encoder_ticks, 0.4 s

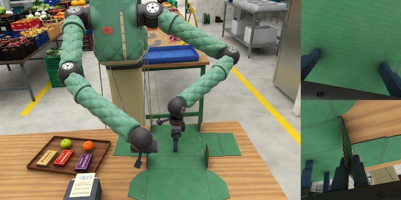R joints 72 -3 -94 43 -72 97 -129, 817 173 71, -59 5 -81, -9 -100 0, 10. L joints 50 55 -74 104 66 -77 -47, 695 314 15, 0 -5 -100, -100 9 0, 110. Torso joints 801. Base. Camera 1626 214 778, -88 -1 -48, 2 100 -6
2868,2014,982,2541,1224,3152,581,10,2620,2671,1209,3233,2796,1171,1517,110,801,0,0,2048

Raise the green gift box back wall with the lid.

2867,2006,980,2524,1223,3158,573,0,2618,2659,1196,3218,2767,1160,1525,110,799,0,0,2048
